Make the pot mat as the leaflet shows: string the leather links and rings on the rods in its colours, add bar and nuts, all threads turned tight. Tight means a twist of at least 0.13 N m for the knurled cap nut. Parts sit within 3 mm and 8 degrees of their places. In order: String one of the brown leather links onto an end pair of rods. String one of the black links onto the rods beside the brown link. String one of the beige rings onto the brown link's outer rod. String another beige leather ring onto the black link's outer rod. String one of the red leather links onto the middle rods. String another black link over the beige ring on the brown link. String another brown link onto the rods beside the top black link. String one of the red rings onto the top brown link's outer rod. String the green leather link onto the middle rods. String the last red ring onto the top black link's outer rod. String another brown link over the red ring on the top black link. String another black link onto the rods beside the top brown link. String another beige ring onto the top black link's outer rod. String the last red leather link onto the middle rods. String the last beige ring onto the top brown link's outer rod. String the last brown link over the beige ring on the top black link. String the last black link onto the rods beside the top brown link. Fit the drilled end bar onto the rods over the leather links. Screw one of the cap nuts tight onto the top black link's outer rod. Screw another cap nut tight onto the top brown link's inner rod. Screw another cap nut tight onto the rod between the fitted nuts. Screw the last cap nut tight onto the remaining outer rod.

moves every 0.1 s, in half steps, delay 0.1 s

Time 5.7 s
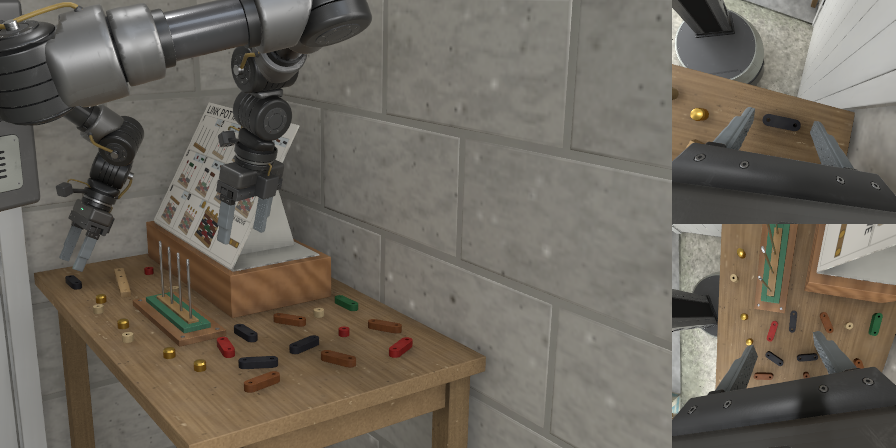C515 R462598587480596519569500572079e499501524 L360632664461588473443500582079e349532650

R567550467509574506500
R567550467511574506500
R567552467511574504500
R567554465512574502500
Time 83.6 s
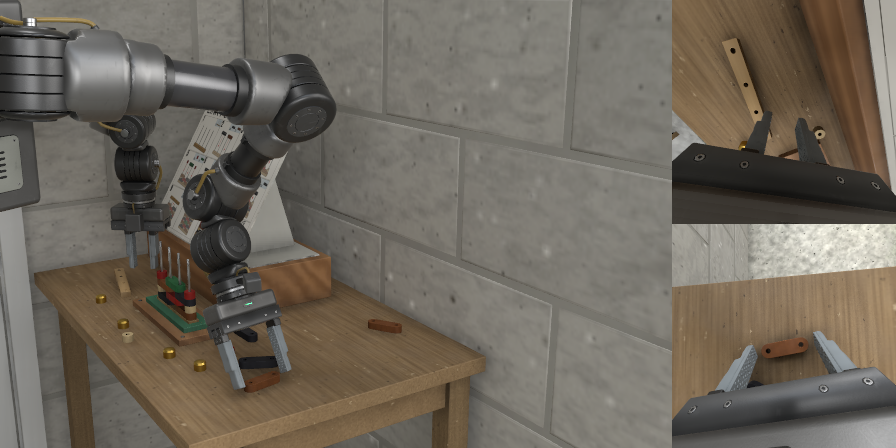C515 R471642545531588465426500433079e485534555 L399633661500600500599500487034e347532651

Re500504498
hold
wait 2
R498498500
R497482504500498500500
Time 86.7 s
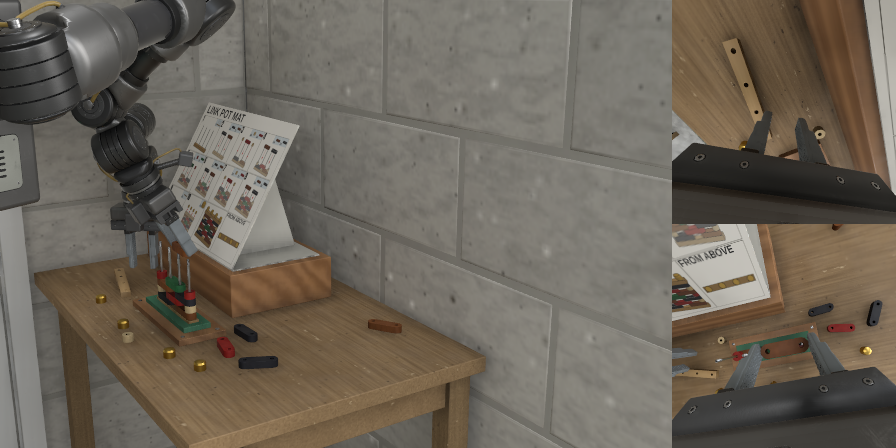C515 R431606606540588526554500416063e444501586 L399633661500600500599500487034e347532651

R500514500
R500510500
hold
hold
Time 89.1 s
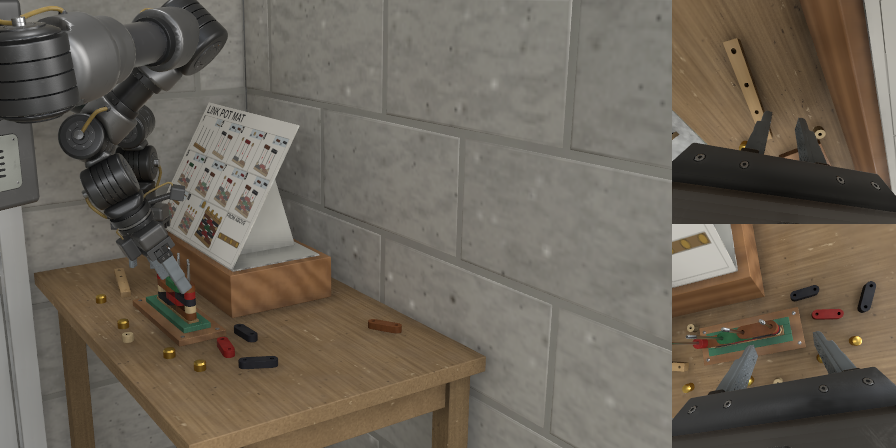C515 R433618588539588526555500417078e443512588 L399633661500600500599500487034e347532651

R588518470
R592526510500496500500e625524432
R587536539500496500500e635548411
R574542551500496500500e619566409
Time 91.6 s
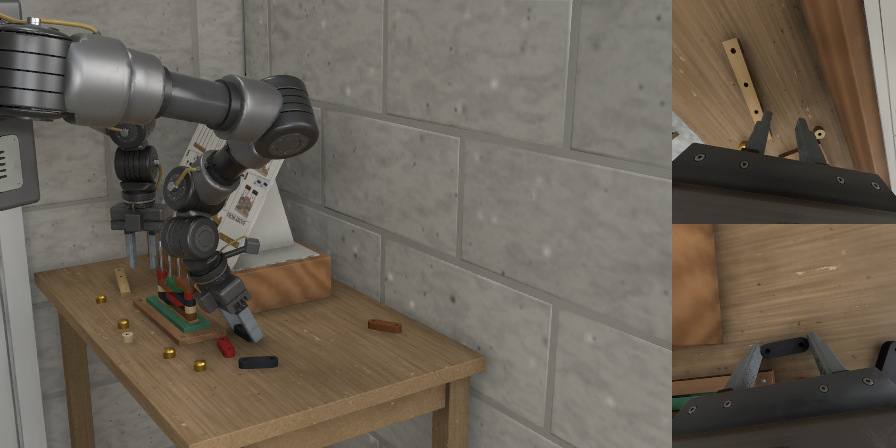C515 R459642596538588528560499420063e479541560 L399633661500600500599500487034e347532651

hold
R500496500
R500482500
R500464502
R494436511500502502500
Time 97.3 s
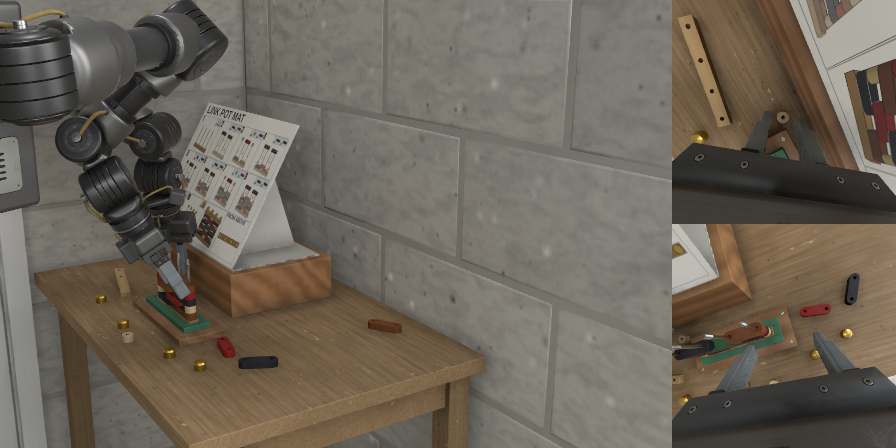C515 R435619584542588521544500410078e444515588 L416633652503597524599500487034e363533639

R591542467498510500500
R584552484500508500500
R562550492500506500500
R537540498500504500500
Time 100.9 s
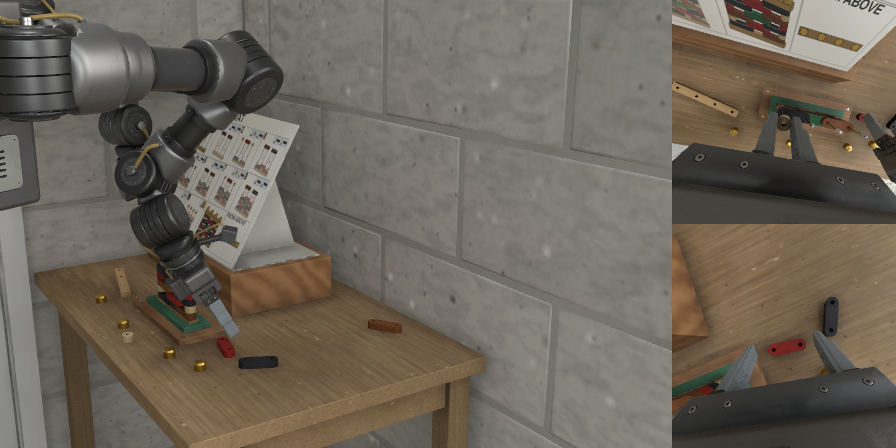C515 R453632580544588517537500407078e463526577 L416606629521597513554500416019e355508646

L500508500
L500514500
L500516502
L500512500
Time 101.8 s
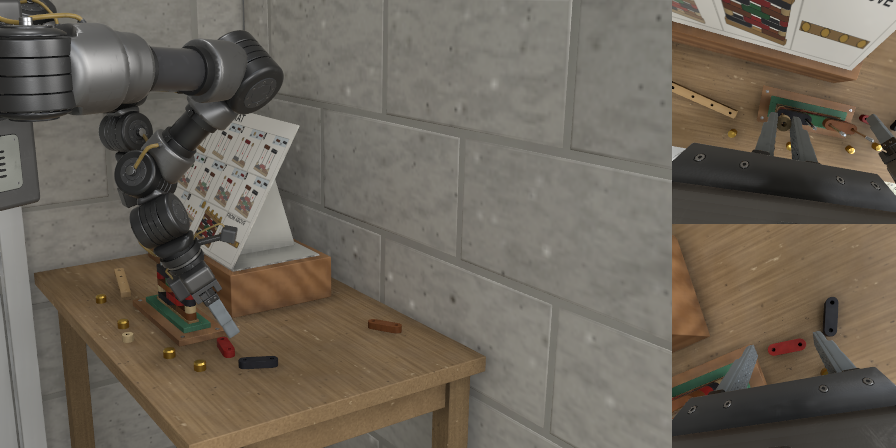C515 R453633580544588518537500407078e463527577 L416610629521597513554500416019e356510646

R498542500 L500536500e509522495
R500540500e509548483 L500542500
R500530500e516544478 L500540500
R500520498e516534480 L500532500
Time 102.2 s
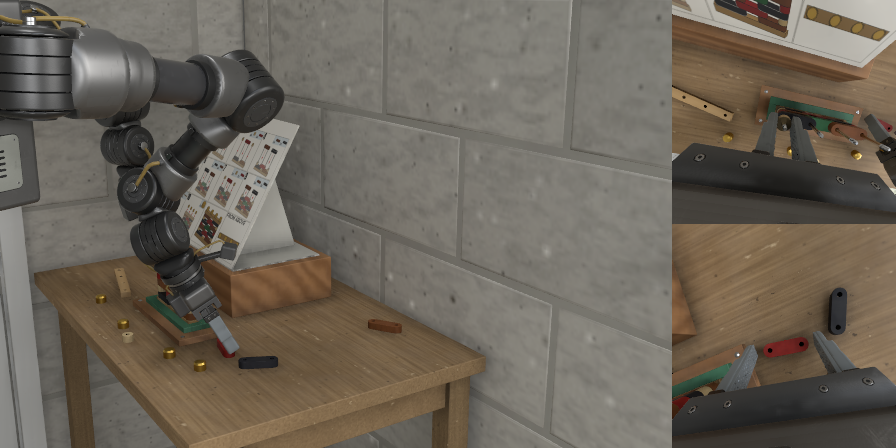C515 R453641580544588517537500407078e465535574 L416618629520597513554500416019e357516645

L500516500
R500502498
R500500500
R500500500500500500474 L500500500500500500512
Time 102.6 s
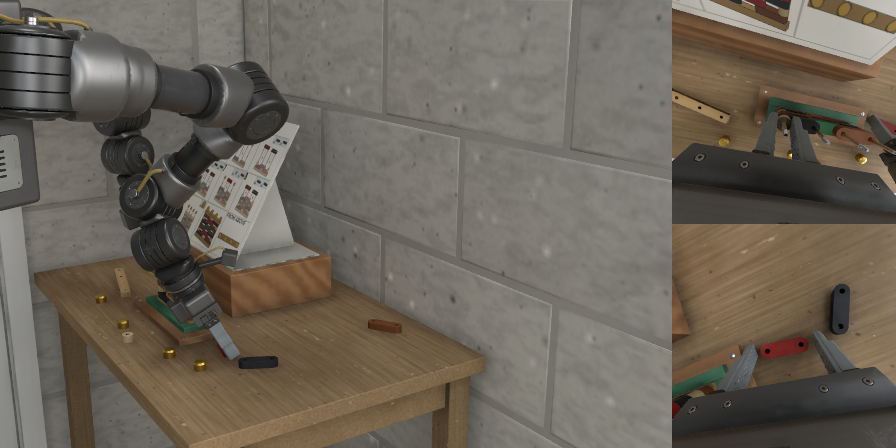C515 R453642580544588517537500407078e466537573 L416620629521597513554500416019e357517645

L500500500
hold
hold
hold
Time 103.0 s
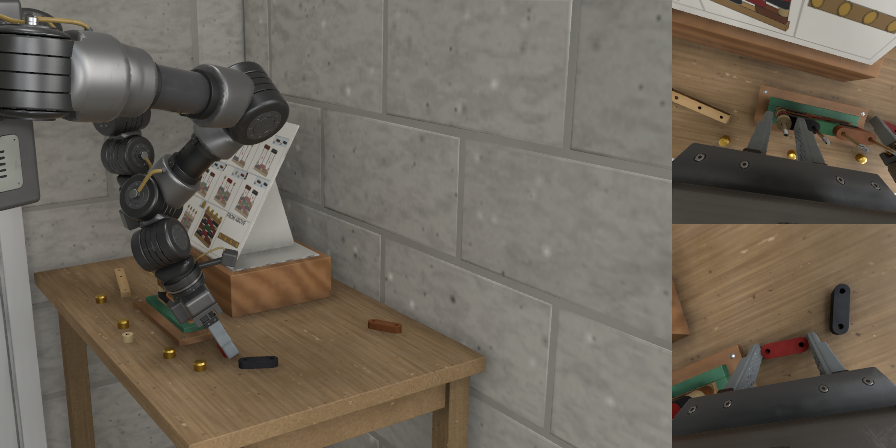C515 R453642580543588517537500407063e466537573 L416620629521597513554500416031e357517645

hold
R500498500 L500496500
R498484500 L500484500
R494464501 L500466500
R479440505500496500500 L501440504
R458422507500494500500e450430544 L504418511500500502500
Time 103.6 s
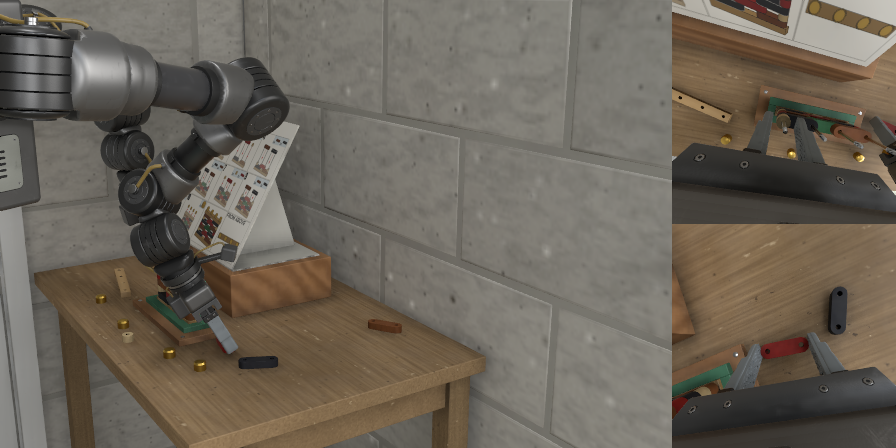C515 R452637580543588518538500407063e465532575 L416615630521597513554500416031e357512645

R437418514500492498500e414416566 L515414529497500508500
R422422519498492498500e382406571 L526424547492500513503e501462492
R420426531498492500500e392412553 L539452568489500518500e529472471
R426428542498490500500e418418531 L545476581486500522500
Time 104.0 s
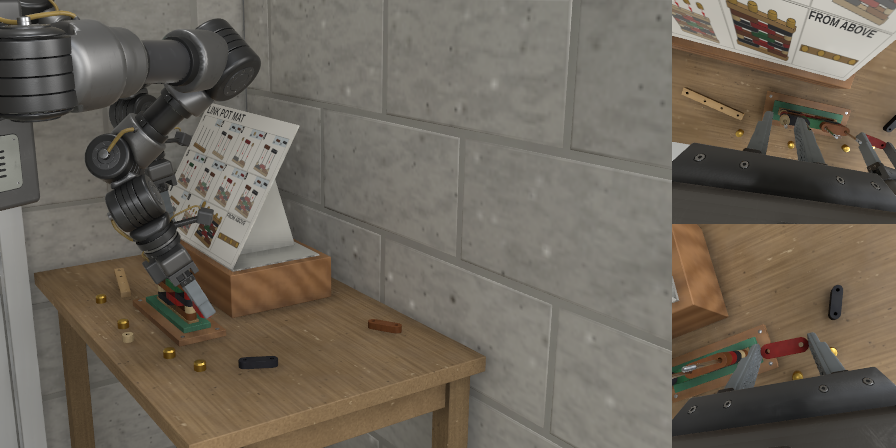C515 R439621583543588520543500410063e445514587 L420599637515598509554500416034e358503643

R441432559500490500500e451426512 L547492579488500520500
R455438572500490500500e471434501 L543504568491500517500
R469446586500490500500e495444493 L529514545494500509500
R479456598500490500500e504454490 L516522523497500504500
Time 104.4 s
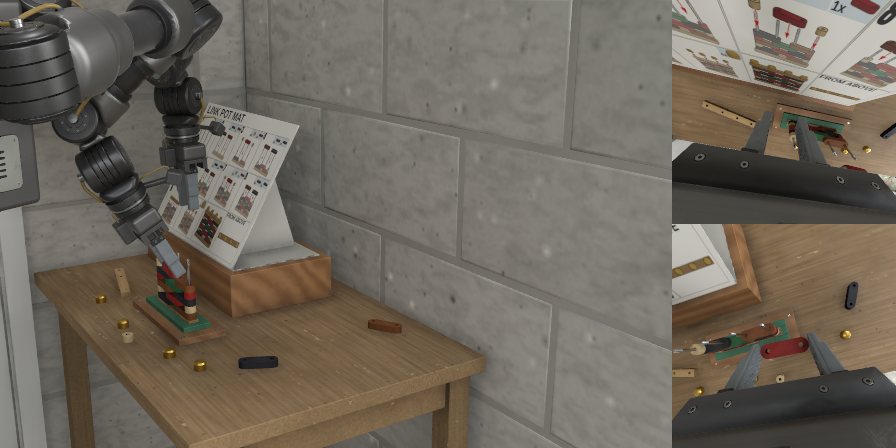C515 R427608595541588523549500413063e438501588 L428598652501600501554500416034e372509631

R490474596500492500500 L503520509500500502500
R494492584502494500500 L499510504
R501508555 L500502502
R502518527
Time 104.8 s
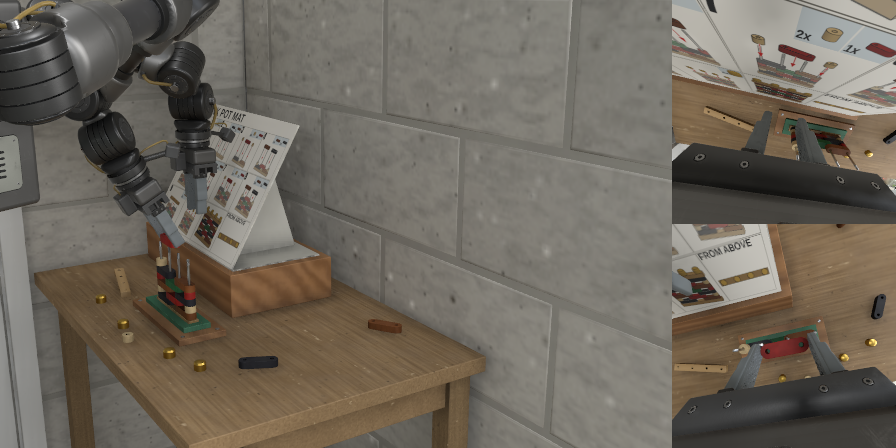C515 R425603613540588525553499415063e438499588 L429601654500600500554500416034e374512629

R503516509
hold
hold
hold
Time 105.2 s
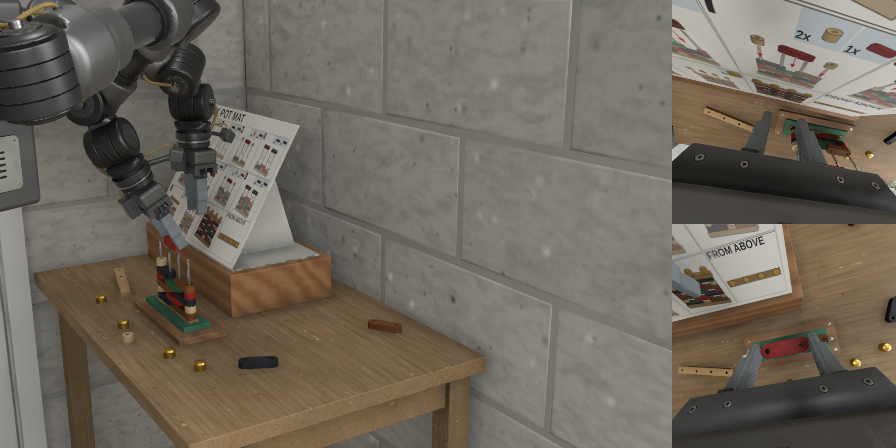C515 R426606616540588525554500416063e438501588 L429601653500600500554500416034e374512629

hold
R500504498
R498508498
R498514500
R498514500
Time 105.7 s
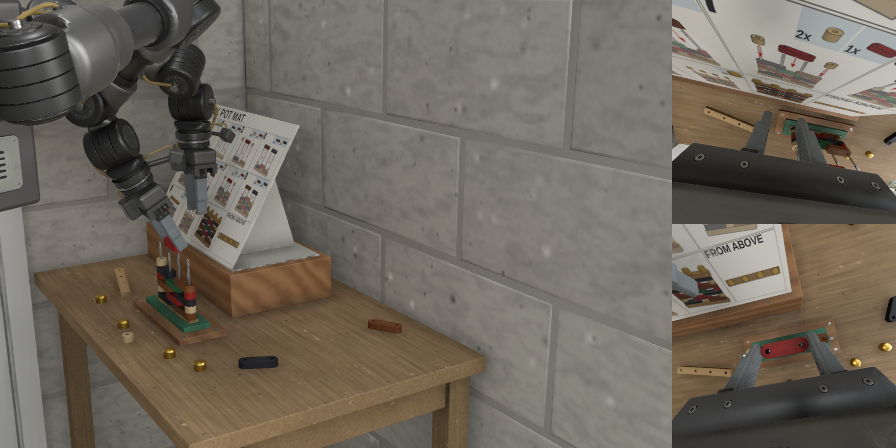C515 R426607615540588525553500415063e438502588 L429601653500600500554500416034e374512629

R500510500
hold
hold
hold
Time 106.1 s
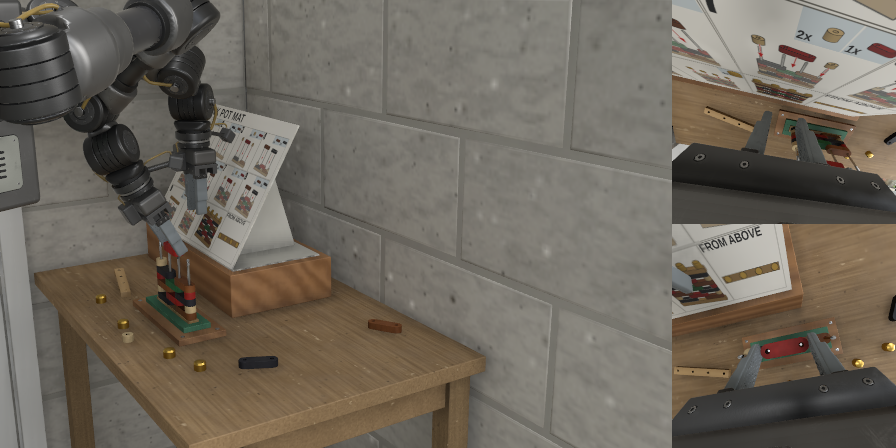C515 R425609615540588525553500415063e438504589 L429601653500600500554500416034e374512629

R500510500
R500522500
R500538500
R500544500
R498542500500498502500
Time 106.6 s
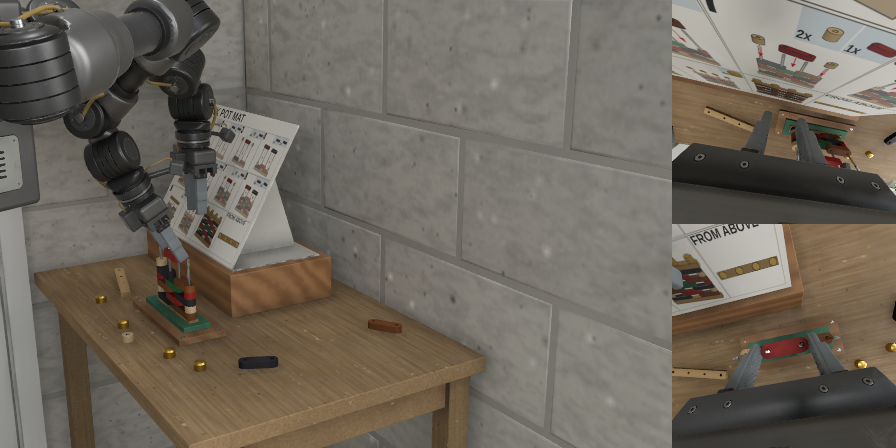C515 R426614615540588525553500415063e437509590 L429601653500600500554500416034e374512629

R500530500500498500512
R500516498500500500500e506518499
Re504508499
hold
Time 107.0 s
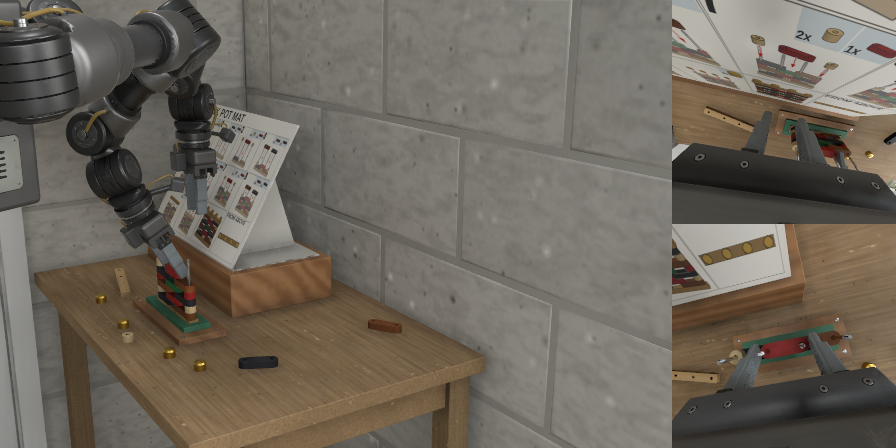C515 R425619615540588525554500416075e438514590 L429601654500600500554500416034e374512629

hold
hold
R498498500
R490488490
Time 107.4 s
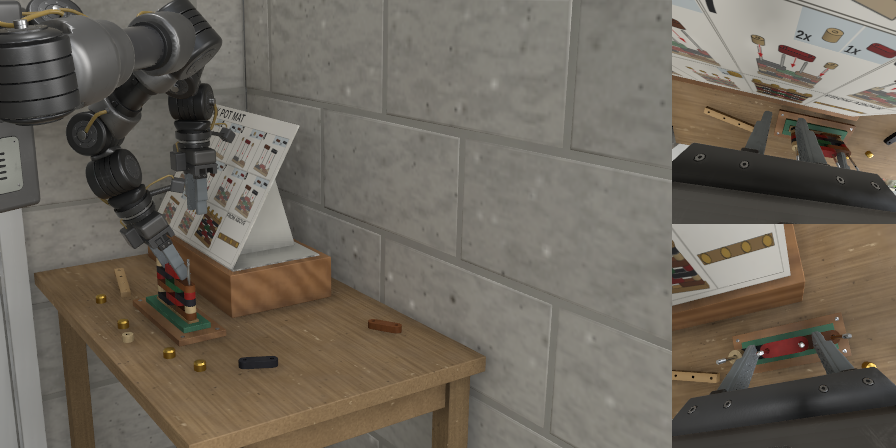C515 R425619615540588525554500416075e438514590 L429601654500600500554500416034e373512629

R483476479
R487456457500496500500
R504440440500494500503
R537436435500490500500
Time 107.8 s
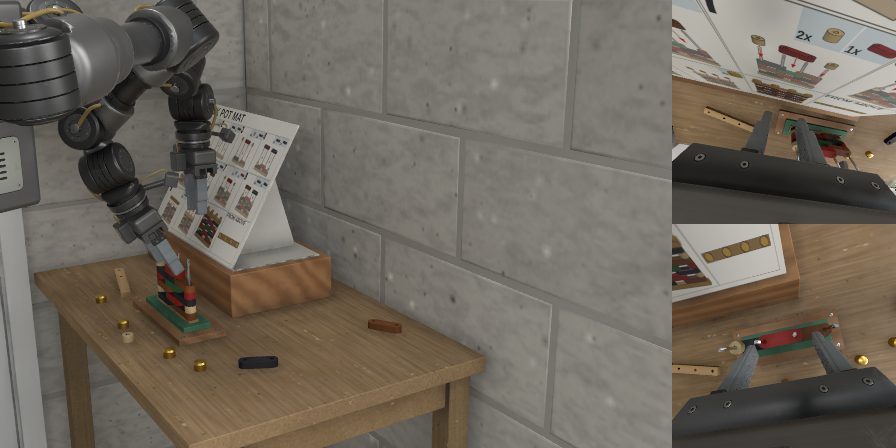C515 R423613609539588526555500417075e438507589 L429601654500600500554500416034e374512629

R571448441500488500500 L501498496
R595470457498486500500 L496496485
R606492471498486500500 L490494466503500496500
R612512489498486500500e627508420 L477496435506500491500e448478556
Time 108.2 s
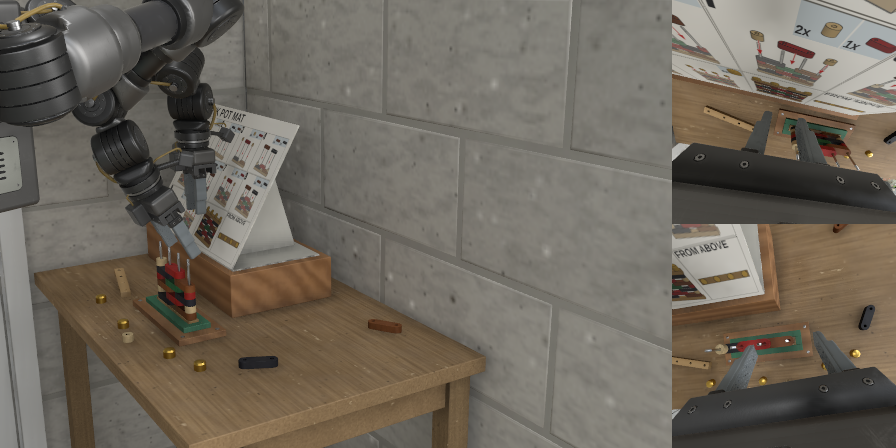C515 R438604599537588529562500422078e457500579 L429601652500600501554500416034e371510631

R609526500500484502500e634536403 L467500409508500487500
R606532508500482500500e638568383 L463508396509500483500
R610536509500482500500e625578371 L464516390509500481500
R612536507500482500500e597558374 L464524388512500480500
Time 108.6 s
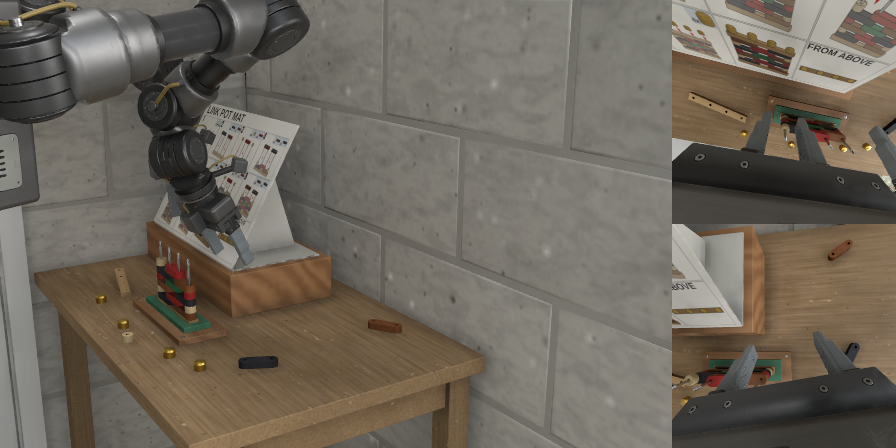C515 R459609600533589532571499430078e484511557 L422602634510599507554500416034e360508642

R612534509502482500500 L462534392512500480500
R606532510502480500500e562548389 L463546398512500480500
R606530508502480500500 L464556405511500482500
R608532506502482500500 L467568409511502482500
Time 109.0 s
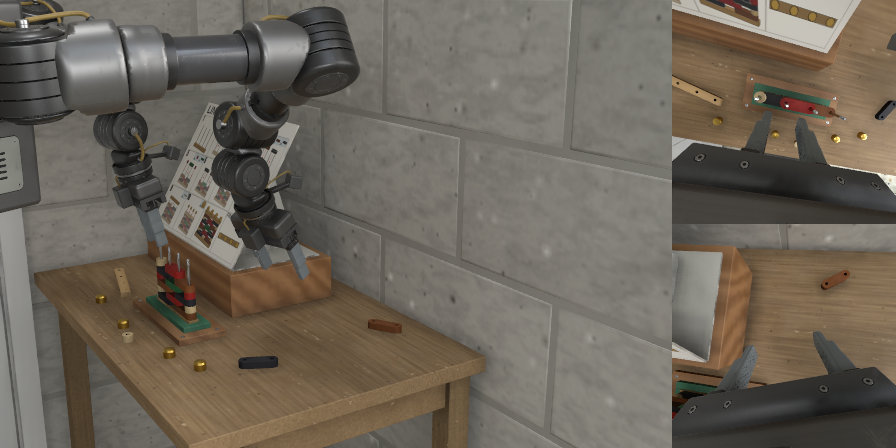C515 R482617601528589536579499439078e497520535 L415609612525596516554500416034e363515640

R610532507502484500500 L470576414511502482500
R608534506502484500500 L475578423511500484500
R607534506502484500500 L477574435509500485500
R601536505502486500500 L483562455506500489500e522574457
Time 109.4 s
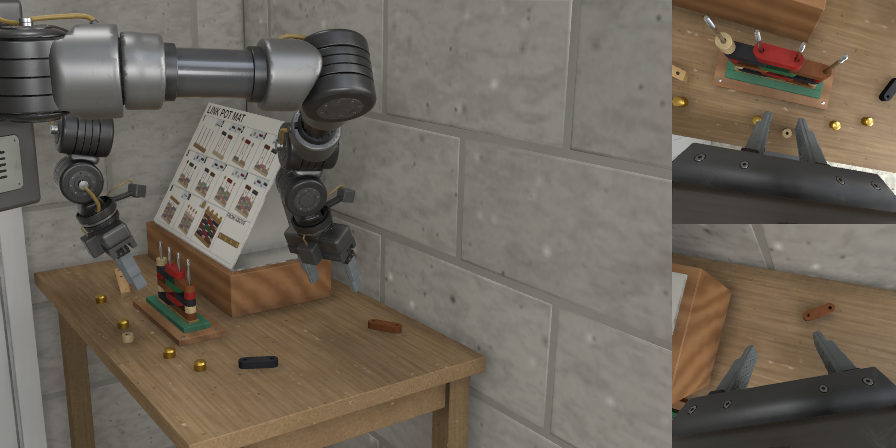C515 R504623602524589539586500449078e500525526 L410624596536590523554500416034e373530629

R588536507502488498500e499538494 L490546476505500495500e501568480
R562534506502492498500 L495524493502500498500e493544495
R536530504500496500500
R513514504 L500500502
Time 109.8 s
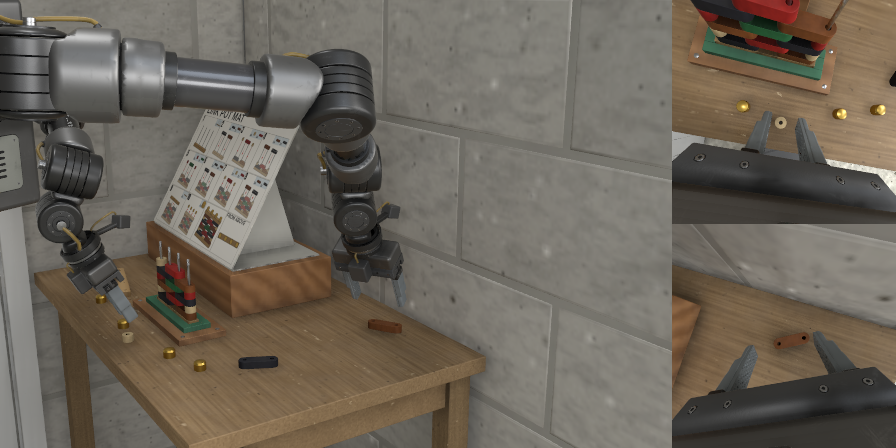C515 R521631603521588542589500455078e500531525 L408632591540588525554500416034e373540626

hold
R498500502
hold
hold
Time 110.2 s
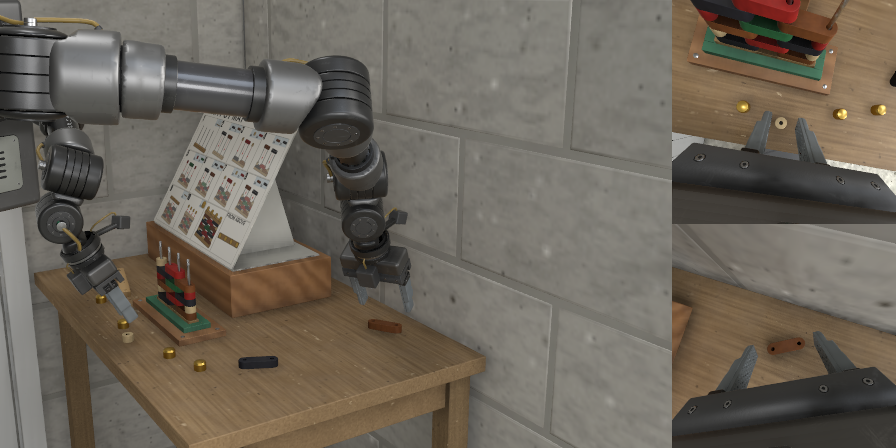C515 R522632603521588542589500455078e499532526 L408632591540588525554500416034e373540626

hold
hold
R498500502
hold
hold
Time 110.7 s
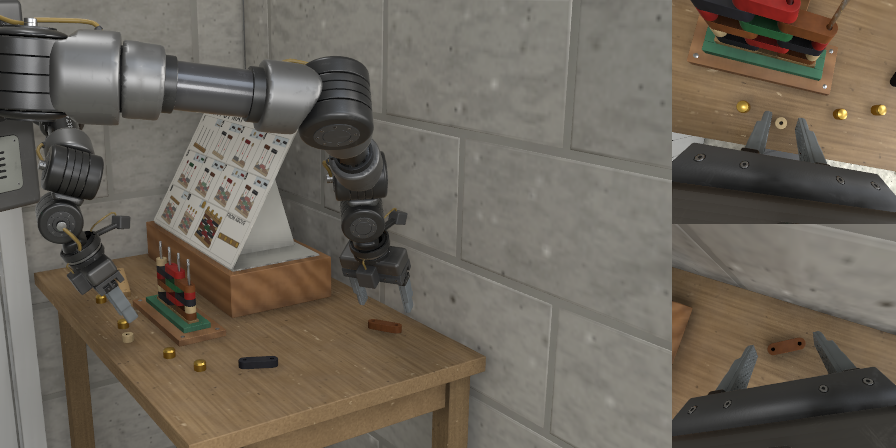C515 R522632604521588542589500455078e499532526 L408632591540588525554500416034e373540626

hold
L498516500
L498532500
L498542500e481546503
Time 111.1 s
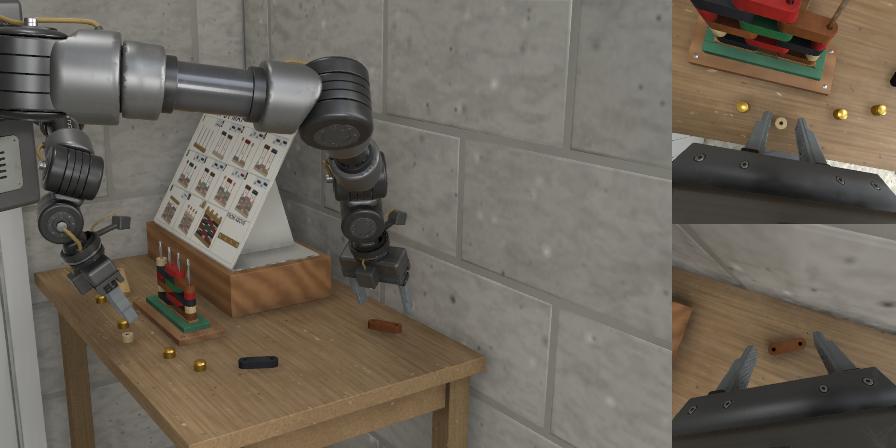C515 R522632604521588542589500455078e499532526 L408634591539588525554500416034e372542626

L500540500e472556507
L498532500e472550507
L498520500e481532505
L500508498e489518502
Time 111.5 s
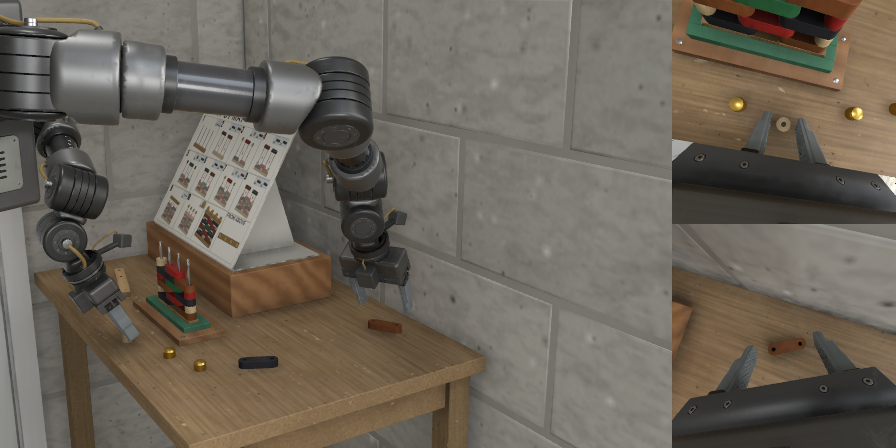C515 R522632604521588542589500455078e499532526 L408641591539588525554500416034e367551628

hold
hold
L500500500500500500475
hold
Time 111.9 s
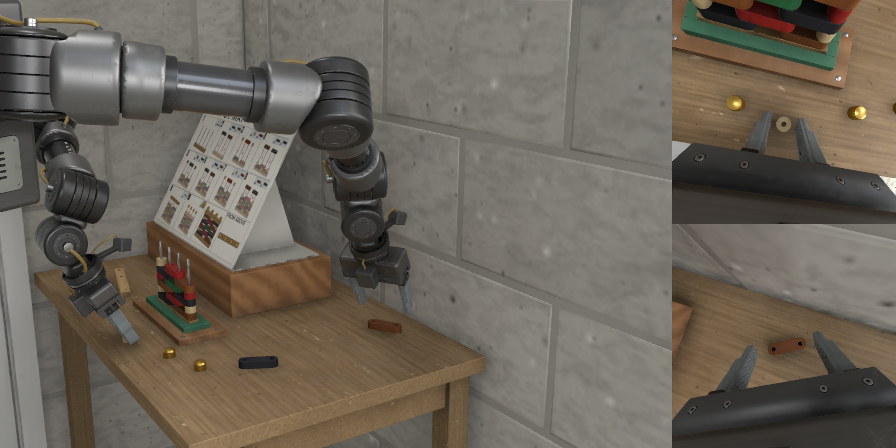C515 R522632604521588542589500455078e499532526 L408642591539588525554500416034e367552628

L498500500
hold
hold
hold
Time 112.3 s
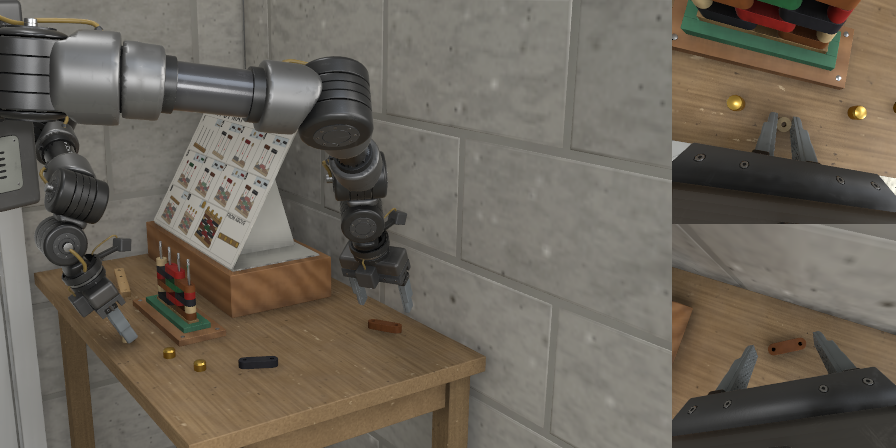C515 R522632604521588542589500455078e499532526 L408642591539588525554500416019e367553628

L500496500
L502482500
L506462503
L519436507e520446503
L534414512e535406500
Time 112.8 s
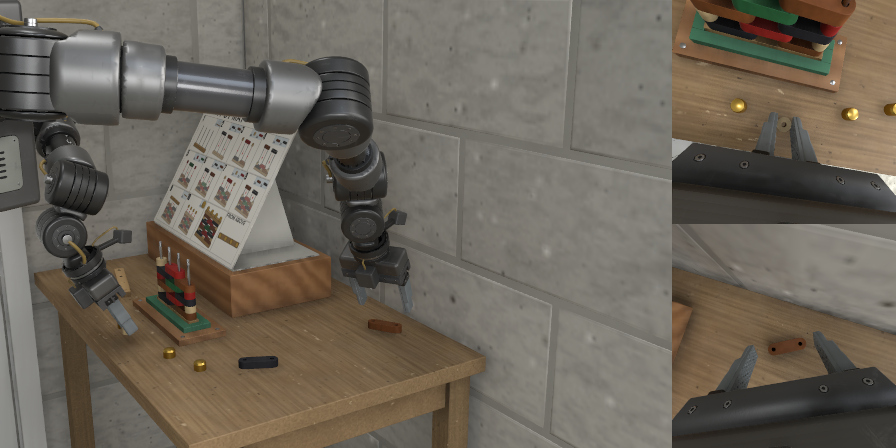C515 R522632604521588542589500455078e499532526 L409637591540588525554500416019e368550628

L550404519e533392499
L561402523
L569404526
L569412526e508420501
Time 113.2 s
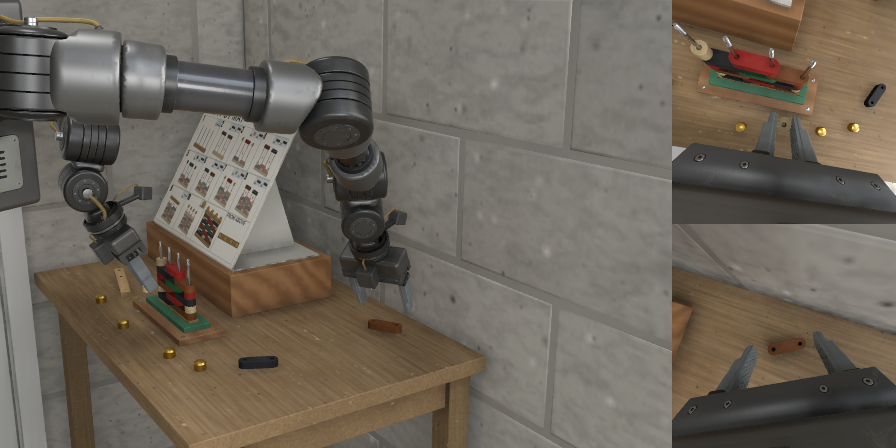C515 R522632604521588542589500455078e499532526 L421615596539588525554500416019e373527629

L567426526e507430497
L563446523e507454495
L544478516e505484497
L525504510500500498500
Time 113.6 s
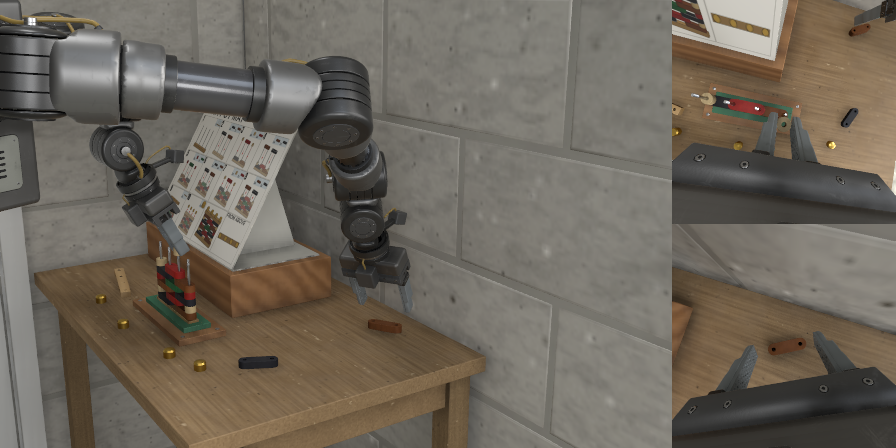C515 R522632604521588542589500455078e499532526 L433604600539589525554500416019e374517628

L509510506
R498500500500498500500 L502506502
hold
hold
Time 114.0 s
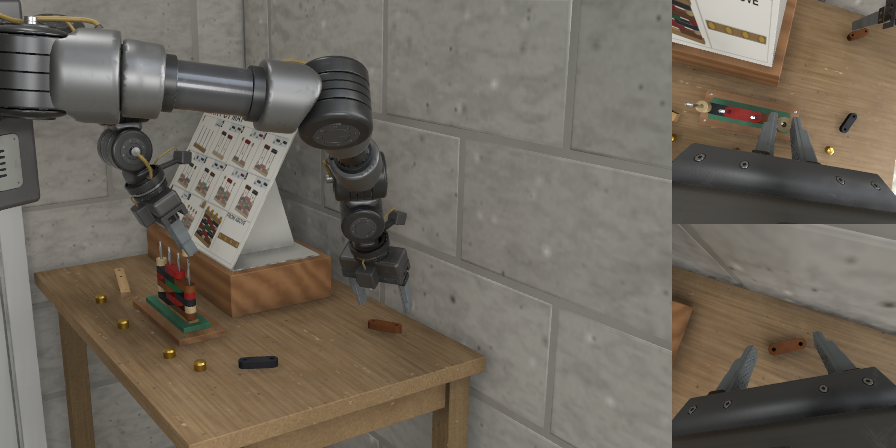C515 R521632604521588542590500456078e499532526 L435606601540588525554500416019e374519628

hold
L500504500
L500508500
L498514500
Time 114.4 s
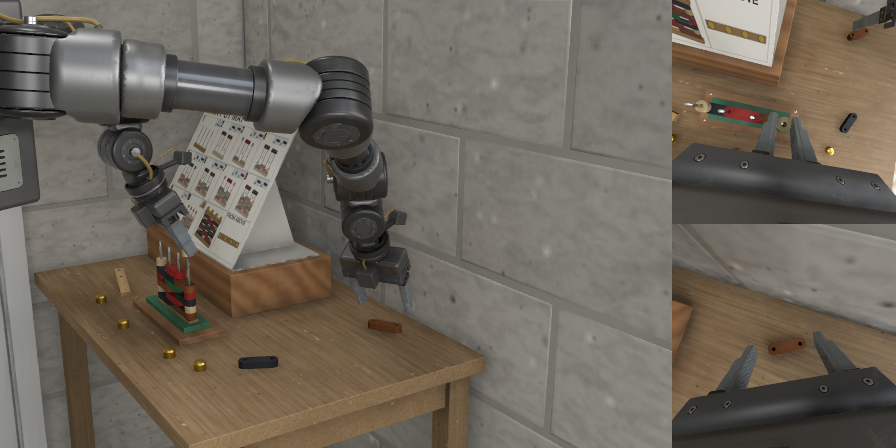C515 R521632604521588542590500456078e499532526 L435606601540588525554500416019e374519628

L498514500
L500510500
L500504500
hold
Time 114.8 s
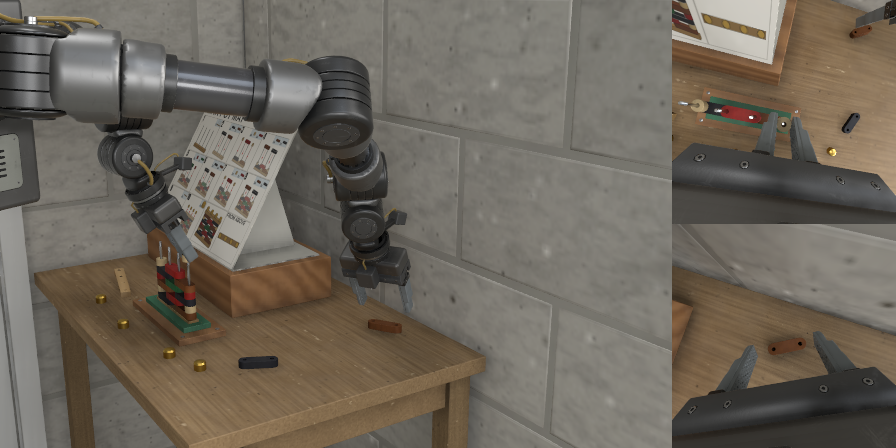C515 R522632604521588542590500456078e499532526 L435609601540588525554500416019e375521628

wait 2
R500514500 L500510500
R500530500 L500522500
R500542500 L500538500
R500542502 L500544502
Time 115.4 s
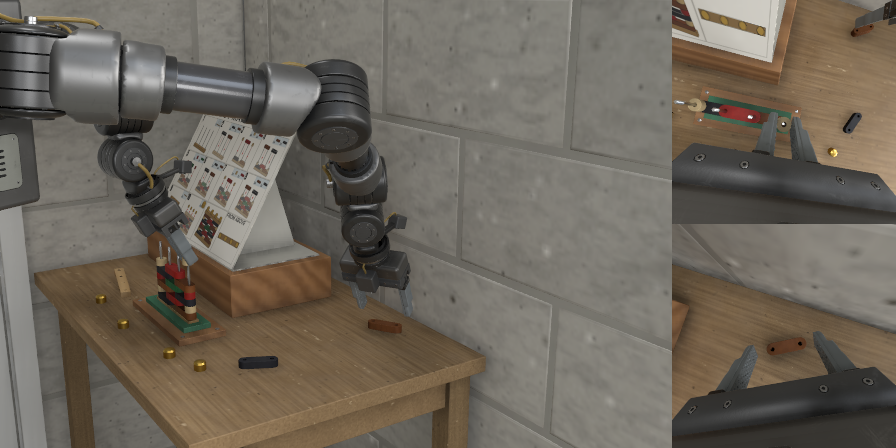C515 R522636604521588542590500456078e498535527 L435611601540588525554500416019e375524627

R498532502 L500542500
R498520500502500500474 L498530500500500500512
L498516500
R500502498 L498504500
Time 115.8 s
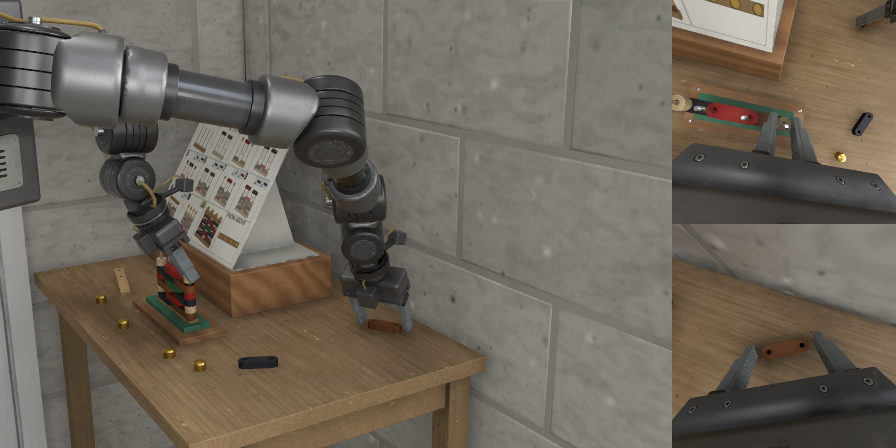C515 R522642604520588542590500456076e497539528 L435619601540588525554500416026e374529627

hold
hold
hold
R498496500 L498498500
R494484501 L485492495
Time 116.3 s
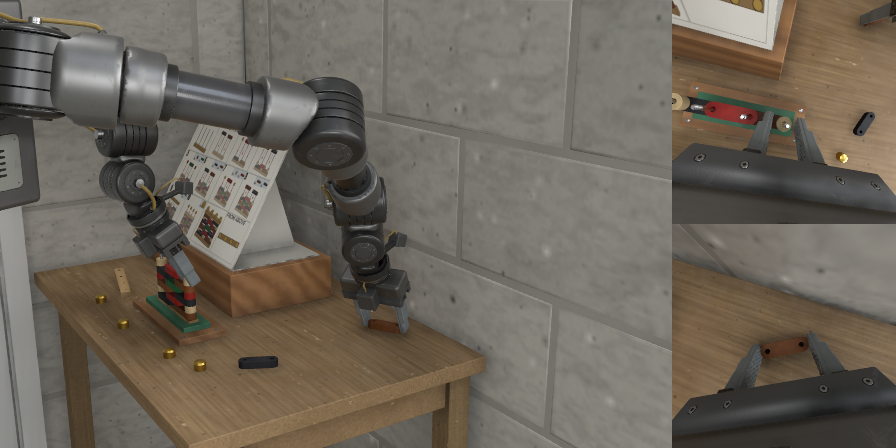C515 R522642604520588542590500456063e497539528 L434619601540588525554500416031e374529627

R487466502500502500500 L466484494500498500500
R463450504498506500500 L435486511497488504500
R434442507498510500500 L410494537495476507503
R409448511500512500500 L404508563490462510500e462488544
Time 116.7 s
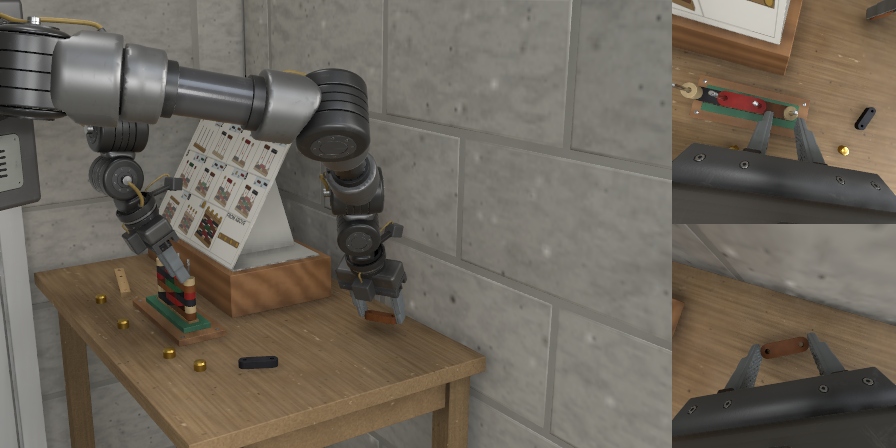C515 R519636604521588542589500454063e498535527 L428617601538589526556500417031e373527629

R400458513500512500500 L411520580487452514500e462478544
R394468512500514500500 L420528590485444516500e455486547
R392472512500516500500e485484552 L430528591484442513500e443502549
R388474511498516500500 L437530597480438513500e436514552
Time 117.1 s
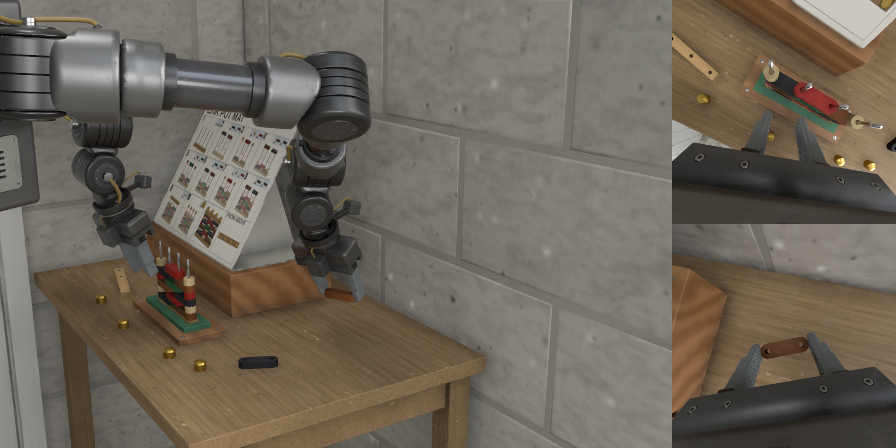C515 R496627606526588540584500445063e498529532 L408621618520594528582500443034e361525642

R390472514498516500500 L448524601478438510500
R392470514498518500500 L464518603479438506500
R394468514500518500500 L478514606479438505500
R396464515500518500500 L485512609479440503500
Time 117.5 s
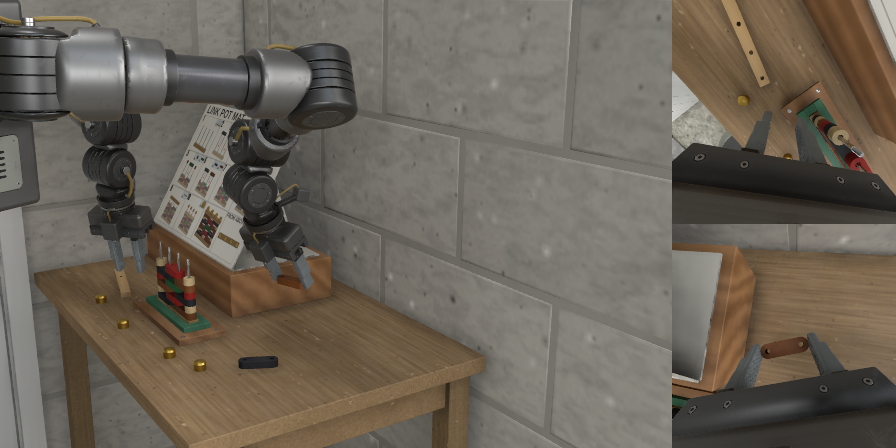C515 R474620609530588536577500436063e490527547 L398626638504598518599499483034e348528651

R395462519498520500500e421464616 L487512609480444501500
R396460525498520500500e402436625 L490516606482450499500
R398458529498518500500e381414624 L492520596484458497500
R399460531498518500500e377424605 L492524568490470496500
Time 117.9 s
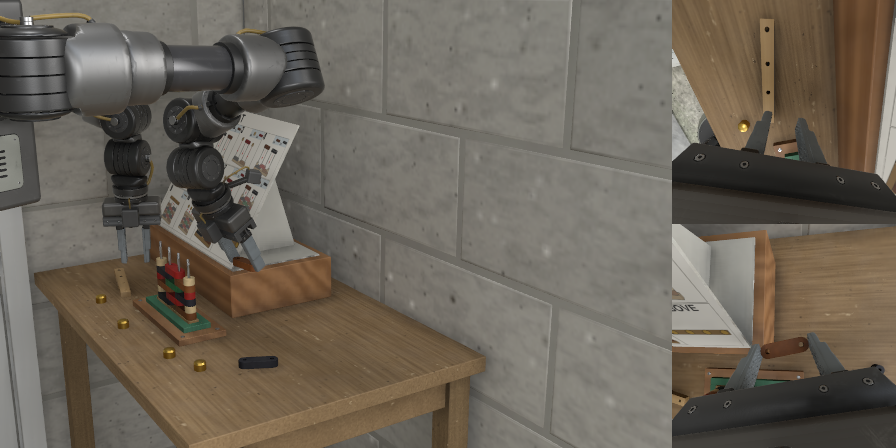C515 R454613613535588533568501427063e472516570 L396629660499600504598501522034e343532653

R401462534498518500500e369430589 L498524538494482497500
R401466536498516500500e370438573 L500516514498490498500
R403472536500514500500e374450558 L501506504
R409482533500512500500e398476541
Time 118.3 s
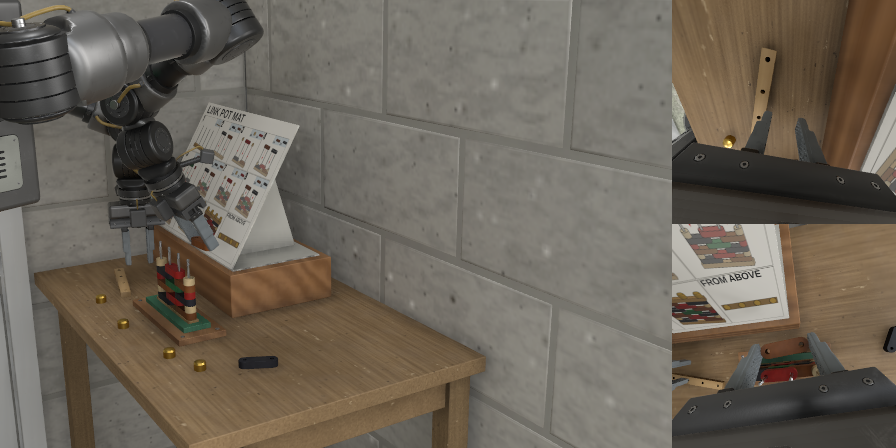C515 R436606619538588528560500420063e453506583 L395633668500600499594500533034e344535652

R424492530500510500500e422500529
R450506522e452512518
R476514512e476516510
R491514505e489508504
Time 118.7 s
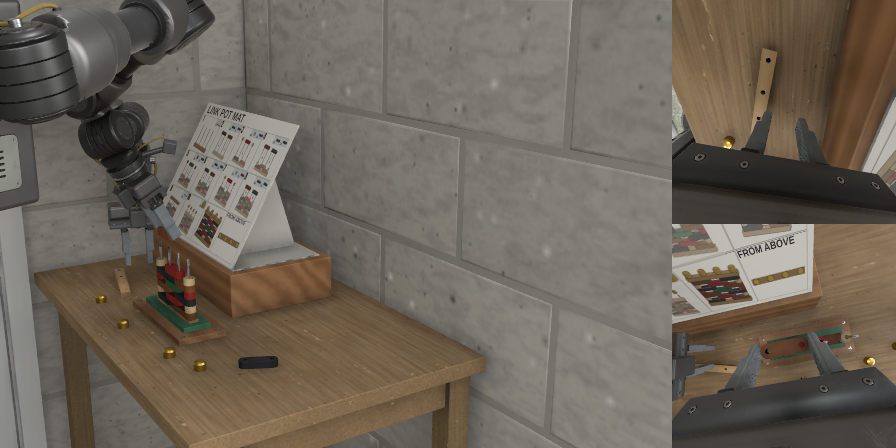C515 R420605625540588525554500416063e434505590 L395633668500600500594500534034e343535652

Re496502501
hold
hold
hold
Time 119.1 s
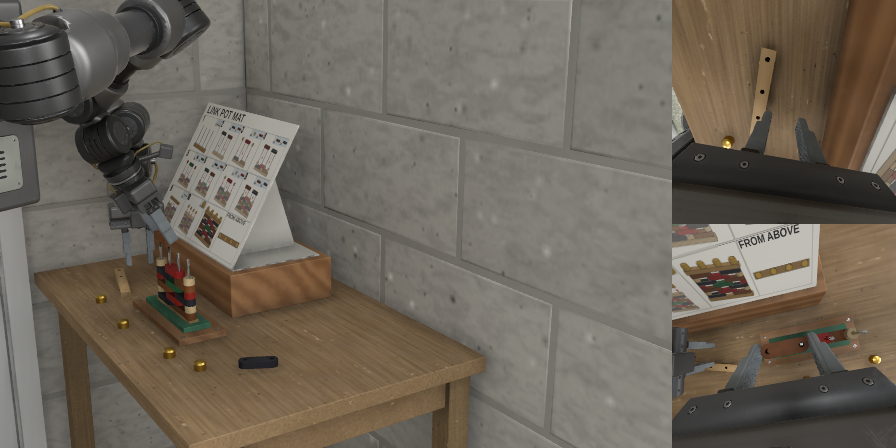C515 R419606625540588526554500416063e433505590 L395633668500600500594500533034e343535652

hold
hold
R502500498
hold
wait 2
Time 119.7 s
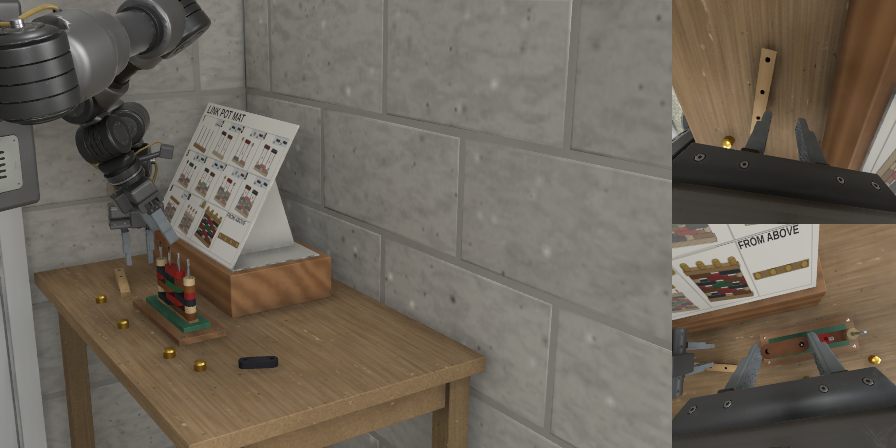C515 R420606625540588526554500416063e434505590 L395633668500600500594500533034e343535652

R500502498500502500500
R500506498
R500512500
R498516500
hold
